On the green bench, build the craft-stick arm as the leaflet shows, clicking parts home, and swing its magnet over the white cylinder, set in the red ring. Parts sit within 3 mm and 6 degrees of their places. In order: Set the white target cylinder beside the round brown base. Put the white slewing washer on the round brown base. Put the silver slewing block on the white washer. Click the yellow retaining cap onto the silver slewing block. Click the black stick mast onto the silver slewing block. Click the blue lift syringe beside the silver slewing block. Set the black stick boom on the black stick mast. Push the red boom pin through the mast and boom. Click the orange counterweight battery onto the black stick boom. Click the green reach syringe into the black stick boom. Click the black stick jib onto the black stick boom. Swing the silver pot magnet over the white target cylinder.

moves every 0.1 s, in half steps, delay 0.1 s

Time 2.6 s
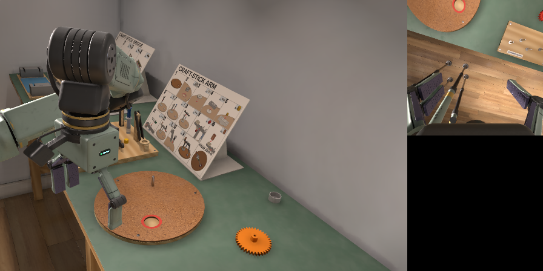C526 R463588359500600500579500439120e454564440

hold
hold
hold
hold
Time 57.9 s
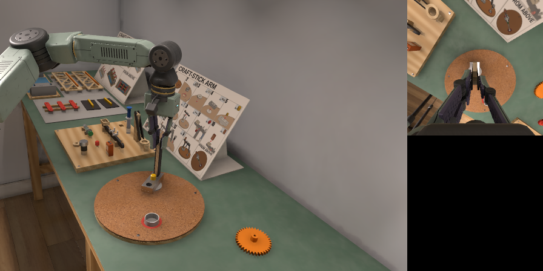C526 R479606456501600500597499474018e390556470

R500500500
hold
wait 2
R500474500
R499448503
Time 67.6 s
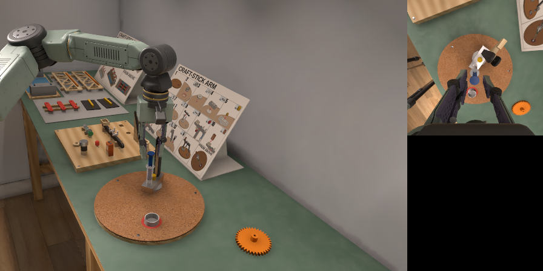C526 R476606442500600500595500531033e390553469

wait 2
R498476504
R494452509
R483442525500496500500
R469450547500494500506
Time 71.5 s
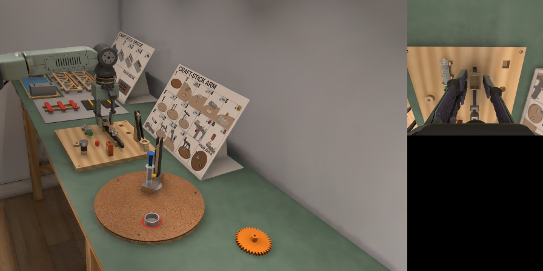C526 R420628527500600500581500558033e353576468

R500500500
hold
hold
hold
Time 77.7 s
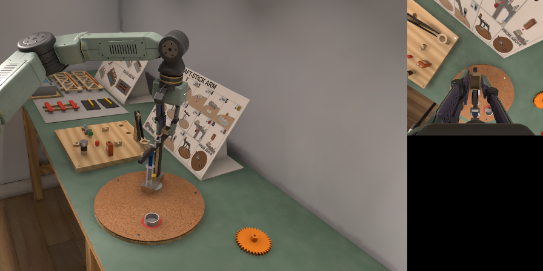C526 R483600468500600510596503472025e395558470

hold
hold
hold
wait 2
R498478501
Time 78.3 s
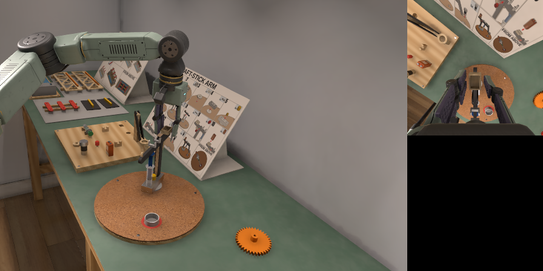C526 R483600468500600510596503472036e395558470

R497456502
R483454507500496500500
R464468514499492498493
R439490531497488499500
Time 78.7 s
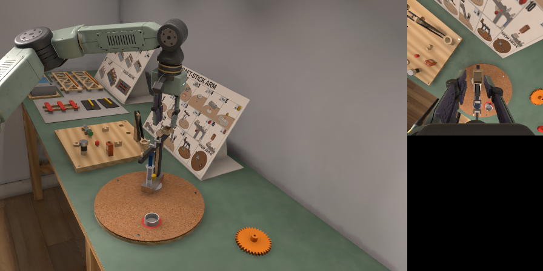C526 R480592469500600510596503474036e394555469

R420510539496484501500
R412530542496482501500
R411540543494482499500
R412548541494484499500
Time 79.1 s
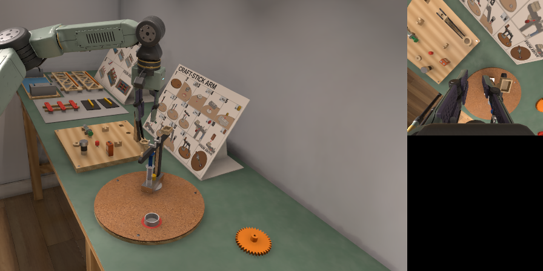C526 R464596477500600507599501485029e379557470

R416550539496484501500e416526489
R419554537496484501500e420500477
R422556538497484499500e423502474
R418560540497484499500
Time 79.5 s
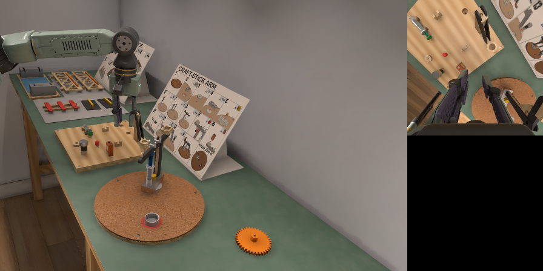C526 R446607485500600504600500497029e361562467

R422560538497484499500
R425564535496484501500
R430562532496486501500
R443552526498490501500
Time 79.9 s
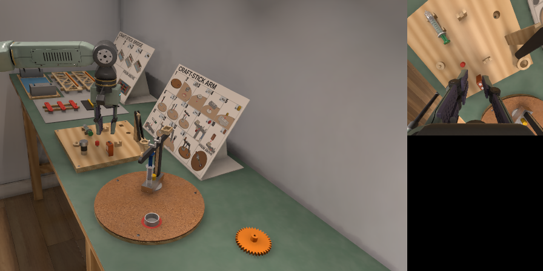C526 R429620493500600501600500508029e346568463

R462538518500492500500
R484520508
hold
hold
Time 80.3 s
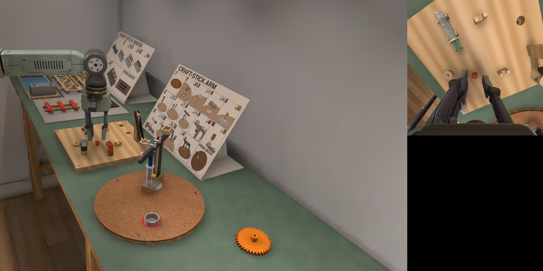C526 R422627496500600500599500513029e340573460

hold
hold
R500510500500500500494
R500522500
R499528498
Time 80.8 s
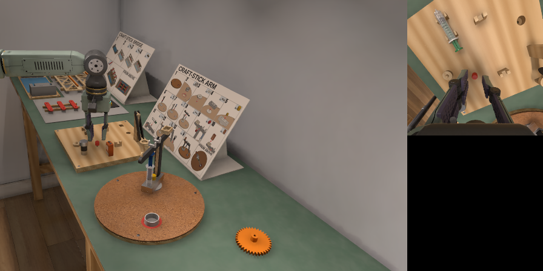C526 R422628496500600500599500513028e340573460

R499522498
R500512500
hold
hold
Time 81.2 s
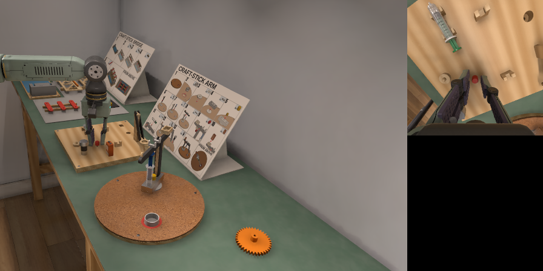C526 R422632496500600500599500513023e339576460

hold
R500500500500500500483
hold
hold
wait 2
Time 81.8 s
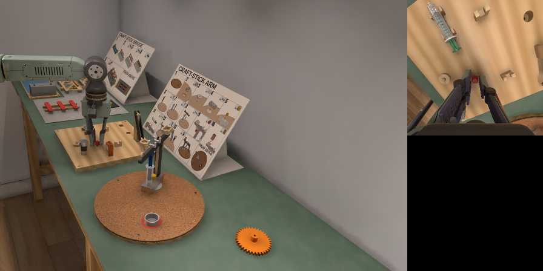C526 R422632496500600500599500513012e339576460

hold
R500488500
R500466500
R500450500
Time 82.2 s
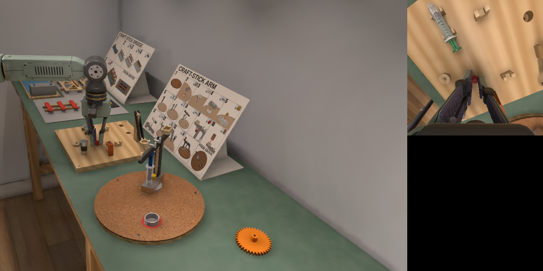C526 R422631496500600500599500513011e339575460

R500448500
R500460500
R500482500
hold
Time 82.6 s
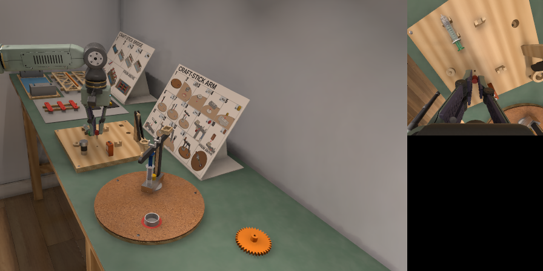C526 R422621496500600500599500513011e340570460

hold
R511488491492494491500
R524476479479486480500
R541460463465478466500
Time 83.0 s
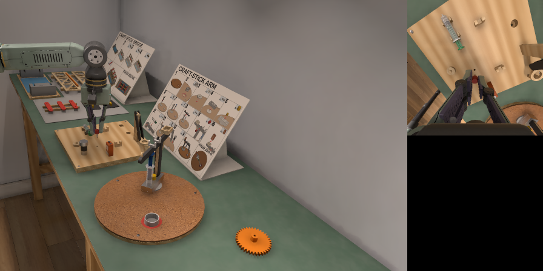C526 R423620495502600498599498515011e340571460

R555450449455470453500
R562444442448466448500
R565444442446464444500
R567450441444462441500
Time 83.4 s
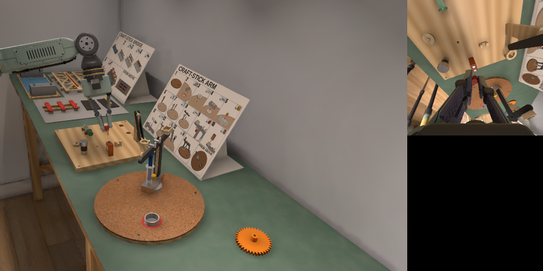C526 R434610486534590473590477538011e337580459

R567458441444462441500e467610469
R565470442445464443500e470620458
R565482442445464443500
R562500445445464443500
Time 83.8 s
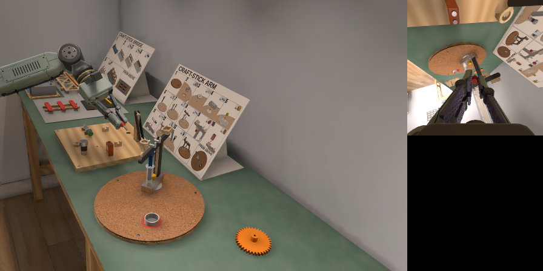C526 R448601473574553459563467571011e331601454

R558516450449466445500
R544526461461472459500
R533528471474480472500
R530516480487490484500
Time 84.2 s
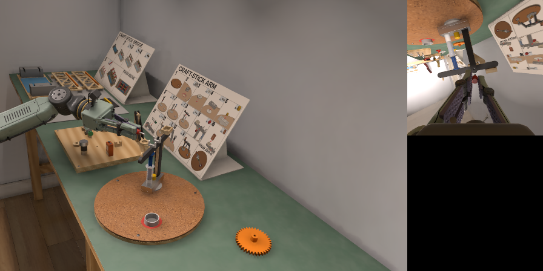C526 R460604463595508469532479592011e330633438

R532506486
R522502493
hold
hold
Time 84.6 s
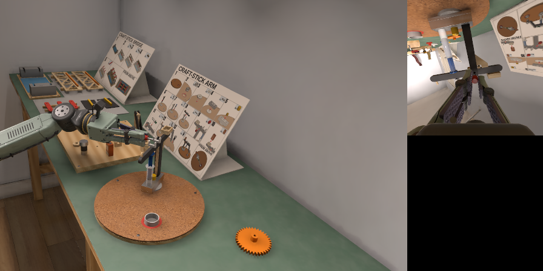C526 R465606460596500473527482595011e333639435

hold
R503500498501500502500
R508500497
hold
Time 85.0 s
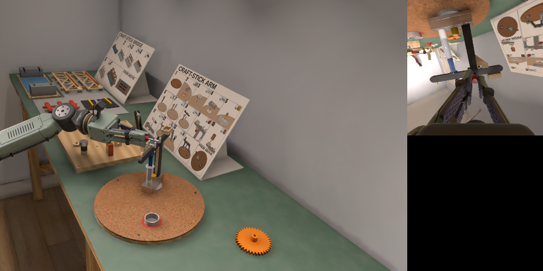C526 R466606460596501473527482595011e333638435

hold
hold
hold
R512500497
R522500493
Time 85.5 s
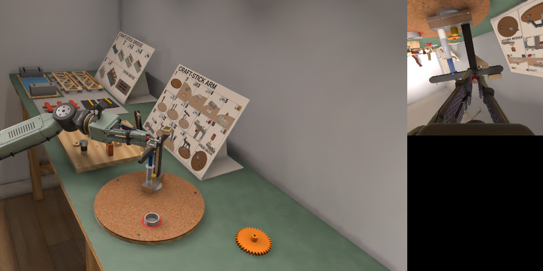C526 R466606460596501473527482595011e333638436

R518500495
R506500498
hold
hold
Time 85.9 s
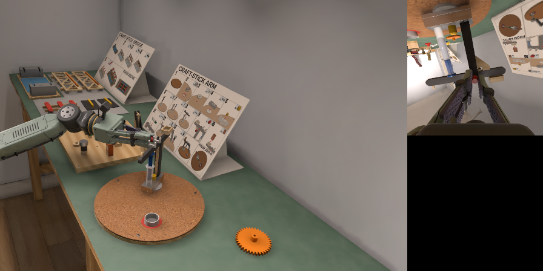C526 R470606459596501473527482595011e335638438

R506500498
R511500498
R514500496
R512500497
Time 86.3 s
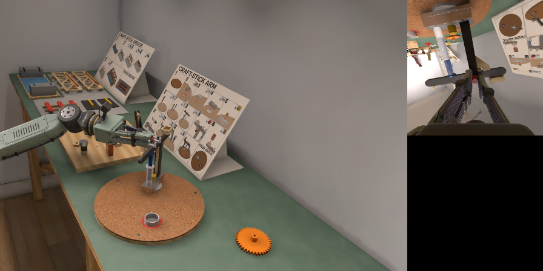C526 R470606458596501473527482595011e335637439

R508500497
hold
hold
R500500500500500500514
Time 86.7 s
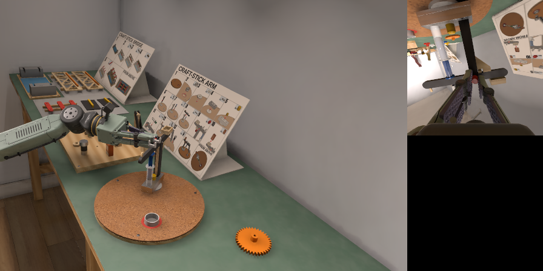C526 R472606458596501473527482595011e336637440

R500500500500500500508
hold
hold
hold
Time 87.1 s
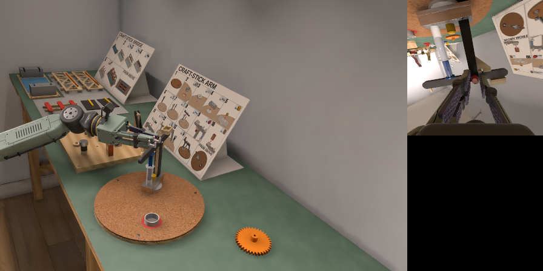C526 R472606458596501473527482595019e336637440

hold
R489500502
R479500504
R476498507e485498488
R482494505
R491474504
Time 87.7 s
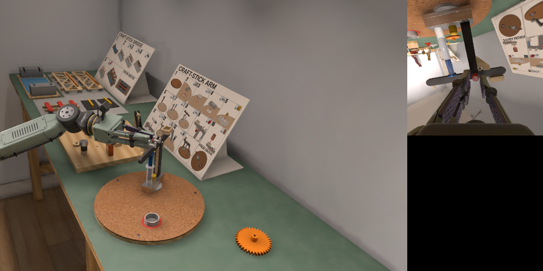C526 R469606459596501473527482595019e334637438

R498450501505504504500
R506440498523518516500
R512444497542534530528
R517458496553542537500
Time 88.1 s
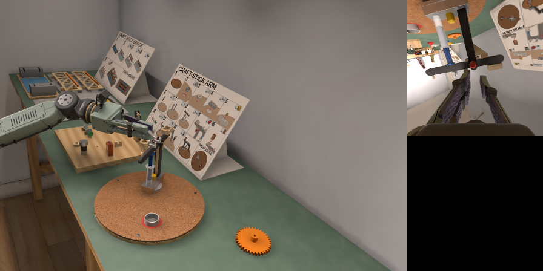C526 R468597459594508468533477591019e334628445

R519468497560546539500
R519480497560546539500e580348577
R518488498557544539500
R516492499559546542500
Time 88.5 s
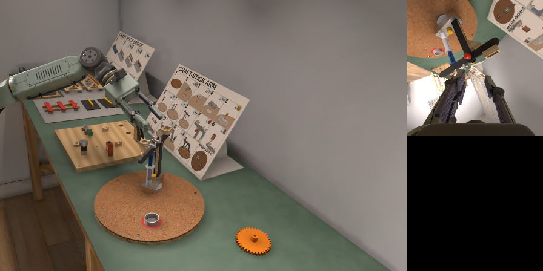C526 R471590458573549452568459561044e347597465

R514498500558544541500
R516502502558546541500
R516508502559546542500
R516516502558544541500e598402488
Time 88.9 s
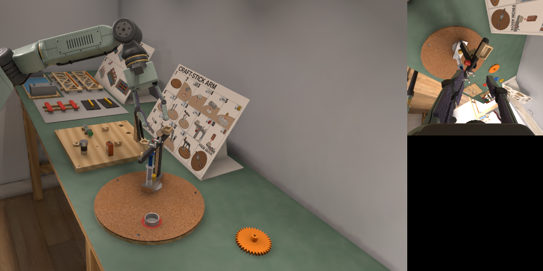C526 R475589458537585463593467515047e369569472

R514520503556542537500e588416480
R511522505544532531500
R508520504530520521500
R504512502516510509500
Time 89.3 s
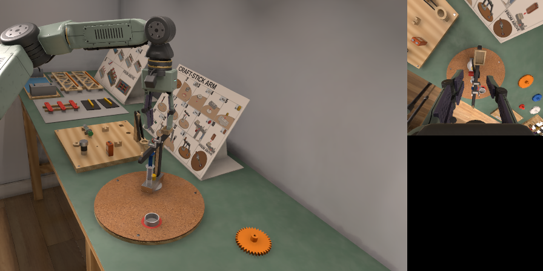C526 R478592459504600493598494479047e387552468

R500506500507504503500
hold
hold
hold
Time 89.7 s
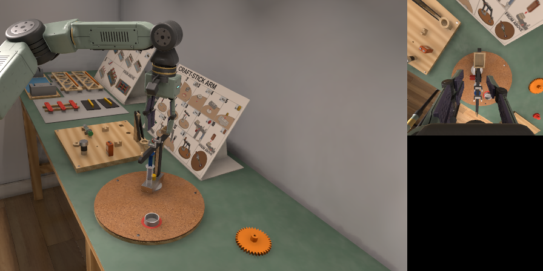C526 R478594459500600501596500474047e390550468

hold
R487486509500492500500
R469474518500482500485
R452478529499470498500
R442498536499464498500
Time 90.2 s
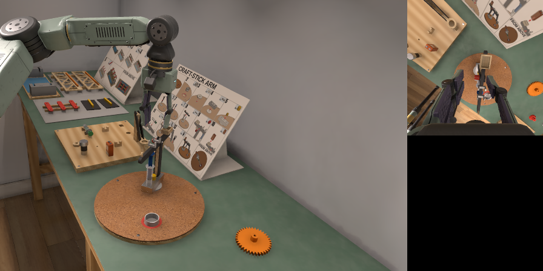C526 R474591462500600501598500482045e387549467

R437520539500460500500
R436538538498462501500
R434552539498462501500
R434564542500460500500
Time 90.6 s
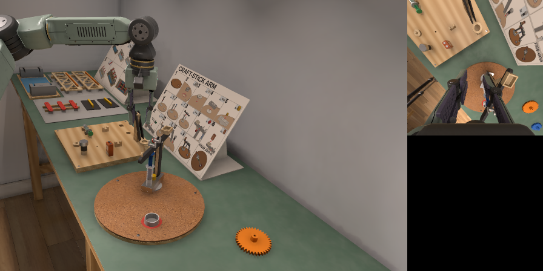C526 R460596470500600500599500511032e373550466

R437568539501460502500
R437570539501460502500e440520489
R437568539500462500500e442518486
R436564538500462500500
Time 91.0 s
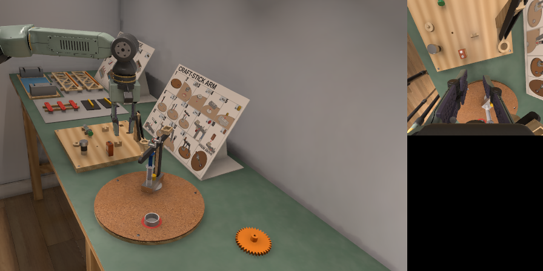C526 R447611478500600500592500540032e359555465

R447548533500468500500
R459532525500474500500
R477514513500486500500
R491504504
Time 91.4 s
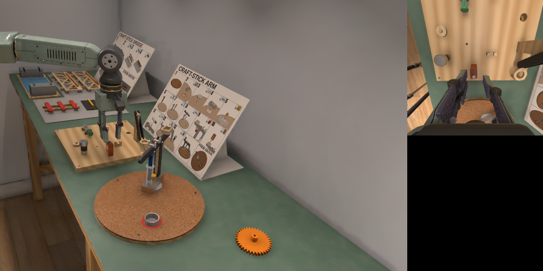C526 R436620485500600500581500559032e350559462

hold
hold
hold
R501518502500500500494
R501538502
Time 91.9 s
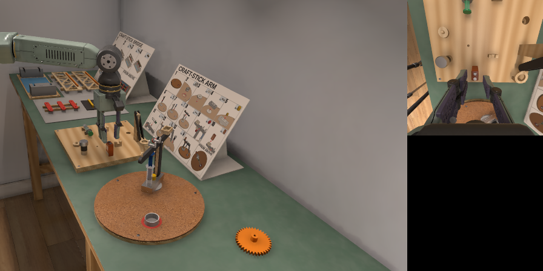C526 R436620485500600500581500559032e349559461

R500544500
R500538500500498500500
R500522500
hold
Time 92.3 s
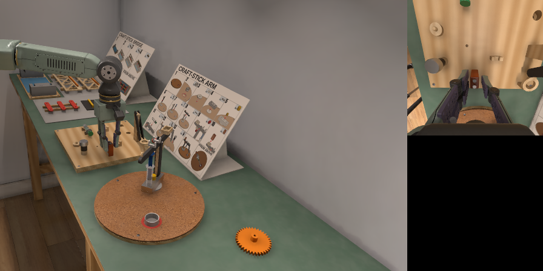C526 R436629485500600500580500560026e349562463

hold
hold
R500500500500500500482
hold
hold
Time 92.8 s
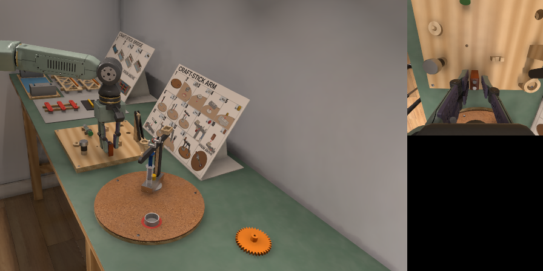C526 R436629485500600500580500560025e349563463

hold
hold
hold
R500486500
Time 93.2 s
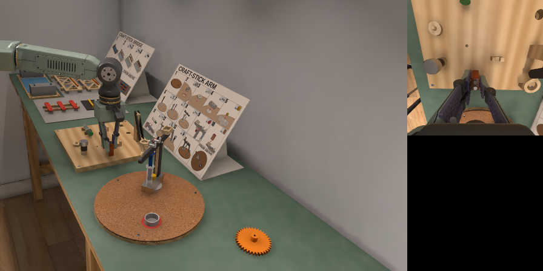C526 R436629485500600500580500560016e349563463

R500460500
R500444500
R499442498
R500456500
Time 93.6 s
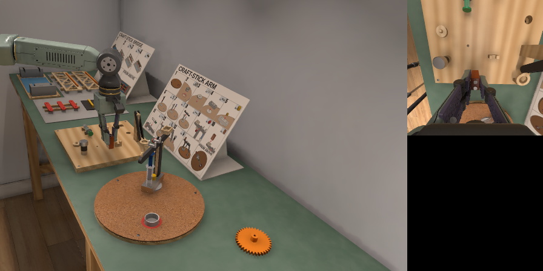C526 R436621485500600500580500560016e349560462

R500480500
hold
hold
hold
R516486494500510500500
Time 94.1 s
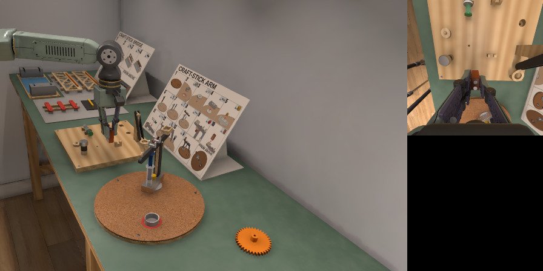C526 R436616485500600500580500560016e349557461

R533470488500520500500
R552456480500530500500
R564448477500536500500
R567444477500538500500
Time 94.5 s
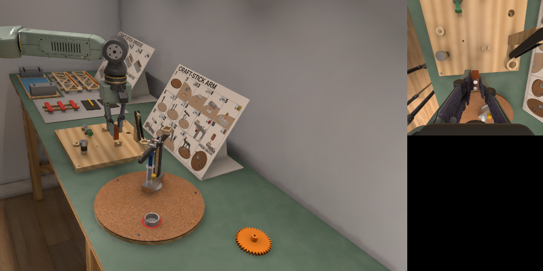C526 R442611483500600500587500549016e354556463

R570442475500538500500
R570444475502538499500
R569446473502538499500
R567448475500538500500
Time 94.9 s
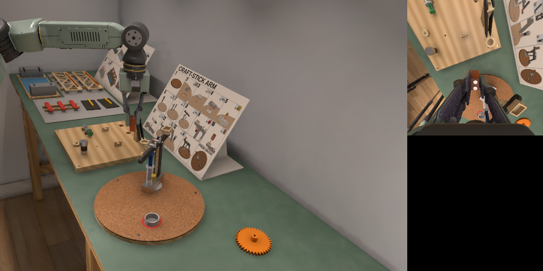C526 R457599477500600500597500522016e369552466

R567450477500538500500
R568454476500538500500
R565462476500538500500
R561472476502536499500
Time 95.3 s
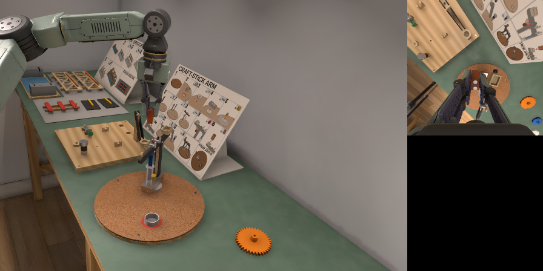C526 R471588472500600500600500494016e384549467

R550488481502530499500
R533510488501518497500
R516526494499508498500
R504522499
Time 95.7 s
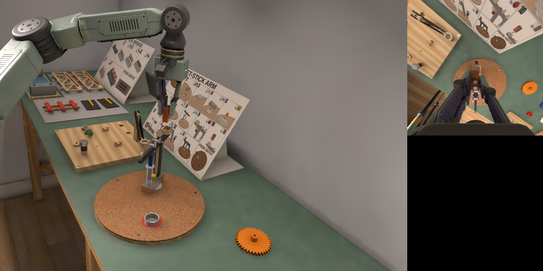C526 R482585468500600500596500473016e395549467

hold
hold
hold
R500508500
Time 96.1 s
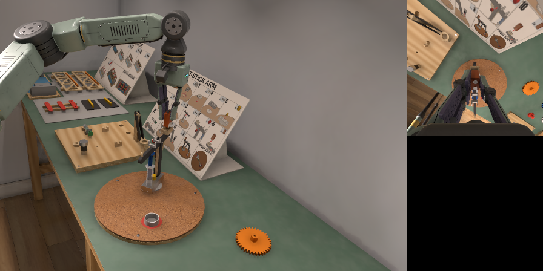C526 R483588468501600500596499472016e395550467

R500516500
R500520500
R500518500
R500518500
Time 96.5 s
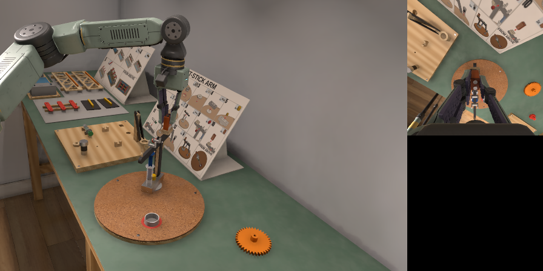C526 R483591468500600500596500472016e395552468

R500516500
R500510500
hold
hold
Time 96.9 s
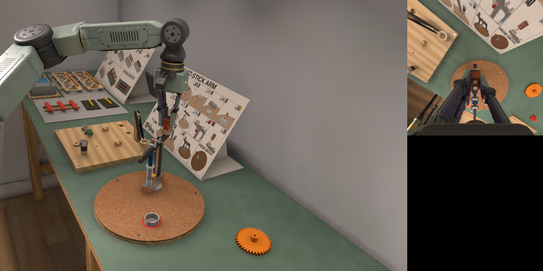C526 R483593468501600500596499472016e395553468

R499502498e496492498
R499496498
hold
R500496500
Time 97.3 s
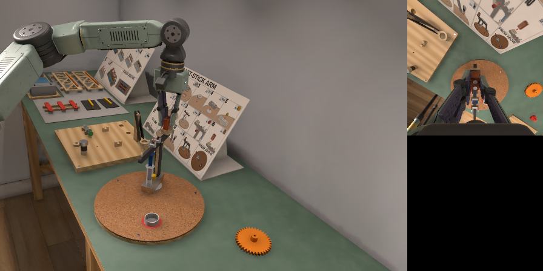C526 R483593468500600500596500472016e394551468

hold
hold
hold
R500498500500500500514
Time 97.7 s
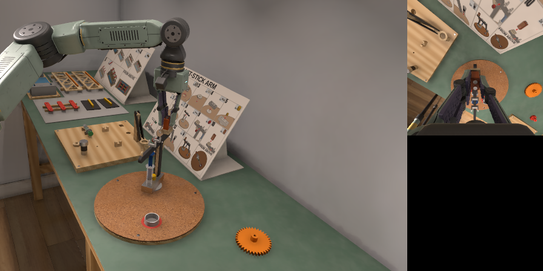C526 R483593468500600500596500472016e394551468

hold
hold
hold
hold
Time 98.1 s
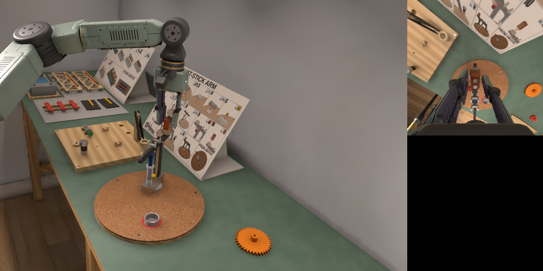C526 R483592468501600500596499472030e394551468

hold
R500476500
R498452501500498500500
R488448508500490500500
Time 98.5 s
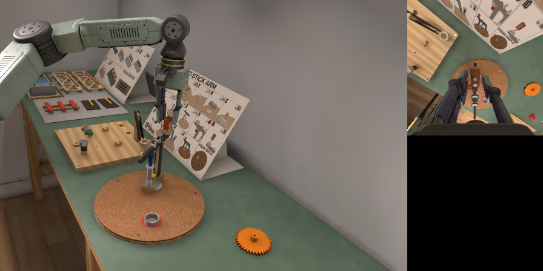C526 R483589468500600500596500472030e395550468

R474464515500476500540
R452486532500454500540
R430504547500436500540
R417522555500424500540
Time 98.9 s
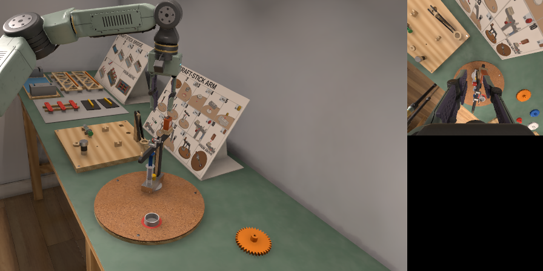C526 R475583473501600500600499496037e390546466

R415534556498420501540
R415544556498420501540e422528502
R415548556500420500537e425532499
R417550555500422500500
